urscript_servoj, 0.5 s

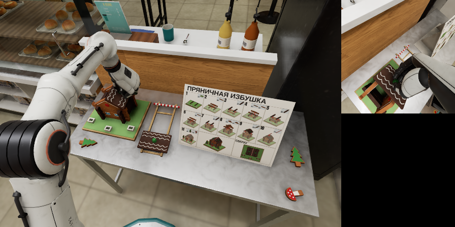R joints 3 28 77 -26 77 71, 740 -6 201, 18 54 -82, 4 -84 -54, 9, tips 22 53 175, 34 83 177, 8 83 177, -14 60 79, -31 60 72. Torso joints 528. Base. Camera 95 -279 837, 60 5 -80, -3 -100 -9
servoj([0.0521, 0.4849, 1.3437, -0.4509, 1.3433, 1.2374])
rq_move(239)
set_thumb([0.022, 0.053, 0.175])
set_index([0.034, 0.083, 0.177])
set_middle([0.008, 0.083, 0.177])
set_ring([-0.014, 0.060, 0.079])
set_little([-0.031, 0.060, 0.072])
set_torso([0.528])
set_base([0.000, 0.000, 0.0000])

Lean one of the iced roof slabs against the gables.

servoj([0.0447, 0.4996, 1.3410, -0.4437, 1.3387, 1.2638])
rq_move(255)
set_thumb([0.023, 0.069, 0.169])
set_index([0.032, 0.075, 0.175])
set_middle([0.008, 0.075, 0.173])
set_ring([-0.014, 0.060, 0.080])
set_little([-0.031, 0.059, 0.072])
set_base([0.000, 0.000, 0.0001])
